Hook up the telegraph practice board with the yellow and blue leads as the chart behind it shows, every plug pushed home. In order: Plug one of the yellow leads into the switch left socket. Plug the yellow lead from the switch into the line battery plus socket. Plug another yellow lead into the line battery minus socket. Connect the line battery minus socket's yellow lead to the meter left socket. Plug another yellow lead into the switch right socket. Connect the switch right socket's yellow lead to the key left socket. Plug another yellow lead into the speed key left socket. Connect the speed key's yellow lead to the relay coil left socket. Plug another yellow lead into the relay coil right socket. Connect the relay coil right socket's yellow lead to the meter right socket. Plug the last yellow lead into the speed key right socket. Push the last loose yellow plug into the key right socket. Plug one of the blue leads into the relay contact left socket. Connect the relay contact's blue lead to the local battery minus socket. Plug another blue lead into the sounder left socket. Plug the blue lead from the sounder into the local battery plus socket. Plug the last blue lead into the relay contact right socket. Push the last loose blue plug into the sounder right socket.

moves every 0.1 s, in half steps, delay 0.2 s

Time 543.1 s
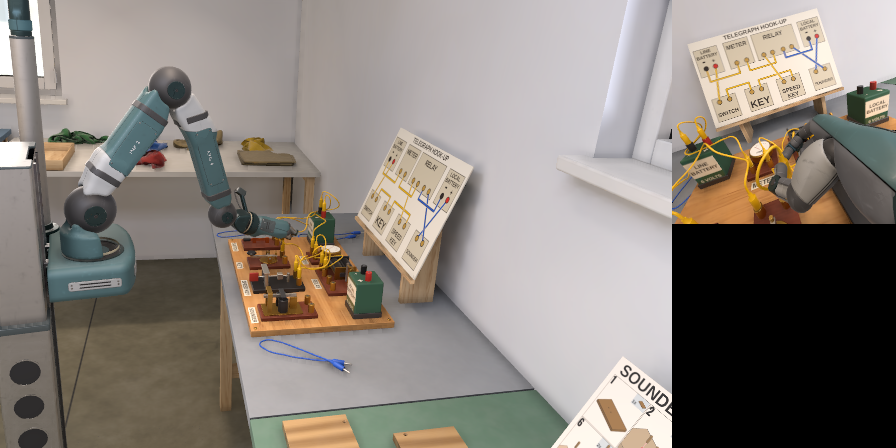C519 R475657664523555581596500472001t518535606i519556608m506545563e407549611

R501536490
R501542497
R499540498
R499528498
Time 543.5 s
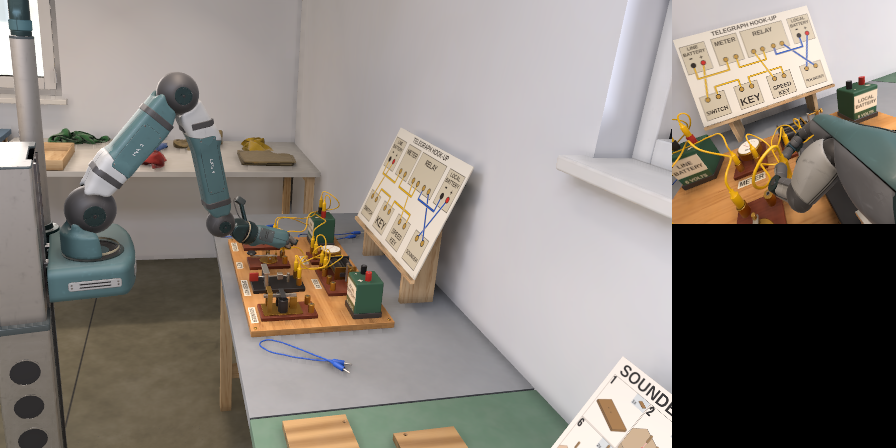C519 R475663660526555580595500470001t518535606i519556608m506545563e411552612

R499516498
hold
R500502500
hold
